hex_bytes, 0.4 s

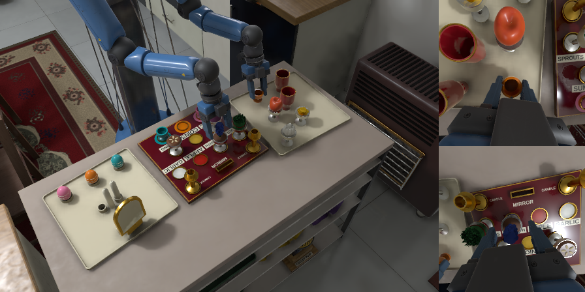R -21 917 838, 14 97 -18, -78 0 -62, 70. L 129 966 1068, 13 94 -32, -92 -1 -40, 40. Base. Camera 1029, -2 77 64, 100 2 0

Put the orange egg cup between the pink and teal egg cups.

77AAB45AC8038467FB628875AB46AF7A17FD9179EB800800800
